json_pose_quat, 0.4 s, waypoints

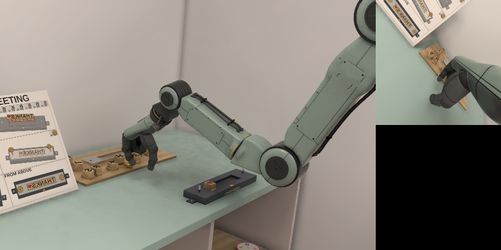R 698 60 75, 3 -23 -97, 98 17 -2, 27, tips 20 24 148, 20 88 150, 8 52 90, -13 49 80. Base. Camera -299 1103 585, 60 -75 -26, -76 -64 8
{"arm": {"position": [0.698, 0.060, 0.075], "rotation": [0.085, 0.638, 0.761, -0.081], "gripper": 0.027, "thumb": [0.020, 0.024, 0.148], "index": [0.020, 0.088, 0.150], "middle": [0.008, 0.052, 0.090], "ring": [-0.013, 0.049, 0.080]}, "base": [0.000, 0.000, 0.000]}

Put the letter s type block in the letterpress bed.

{"arm": {"position": [0.829, 0.147, 0.065], "rotation": [-0.105, 0.600, 0.789, 0.077], "index": [0.020, 0.088, 0.149], "ring": [-0.013, 0.048, 0.079]}}
